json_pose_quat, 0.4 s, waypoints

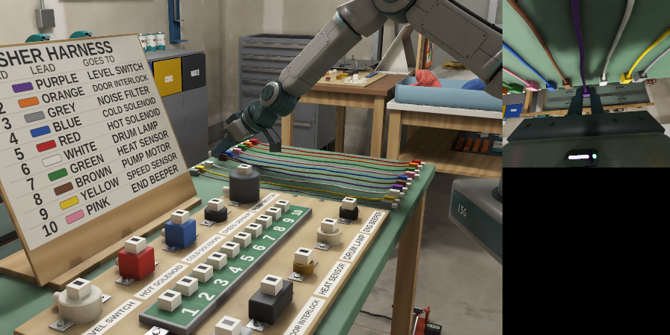R 635 -469 36, 63 -39 -67, 53 85 1, 13. Base. Camera 672 871 417, -9 -95 -30, -100 9 0
{"arm": {"position": [0.635, -0.469, 0.036], "rotation": [0.392, 0.254, 0.878, -0.107], "gripper": 0.013}, "base": [0.000, 0.000, 0.000]}

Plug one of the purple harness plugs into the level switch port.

{"arm": {"position": [0.663, -0.364, 0.154], "rotation": [0.327, 0.390, 0.860, -0.035], "gripper": 0.000}}
